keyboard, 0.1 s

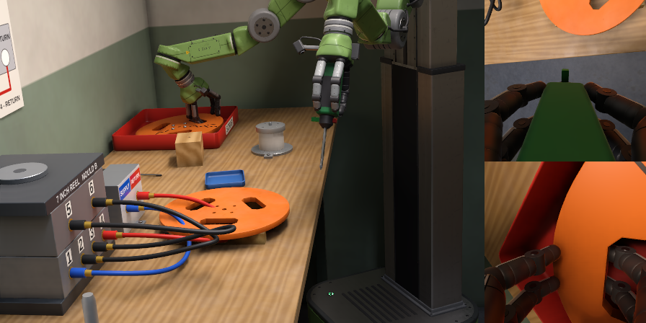R -142 578 2378, 45 84 31, -70 54 -47, 34, tips 19 -11 142, 18 39 147, -18 40 147, -18 -14 144. L 151 365 1500, -19 91 -38, 27 42 87, 35, tips 19 25 146, 18 -26 146, -18 -25 146, -18 24 146. Base. Camera 617, -2 30 95, 100 7 0

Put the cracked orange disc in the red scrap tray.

R> f1 j1 z28 thumb 0 -12 0 index 0 7 0 middle 0 8 0 ring 0 -14 0 L> x15
